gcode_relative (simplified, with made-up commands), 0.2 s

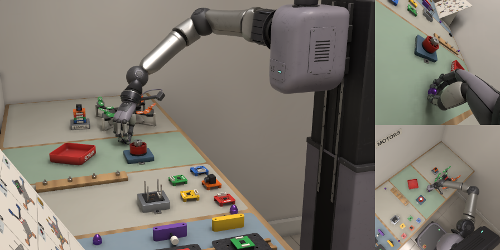R 481 -275 12, 0 0 -100, 67 74 0, 8, tips 13 28 103, 22 49 105, 4 49 104, -8 34 53. Base. Camera 725 1150 523, -28 -91 -31, -96 30 -1

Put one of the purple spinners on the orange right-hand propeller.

G91 G1 X-0.2 Y0.4 Z10.9 A0.1 B0.0 C1.0 S0.0
M100 (thumb) -0.2 -2.4 3.2
M100 (index) -0.6 1.1 1.4
M100 (middle) 0.1 1.1 1.5
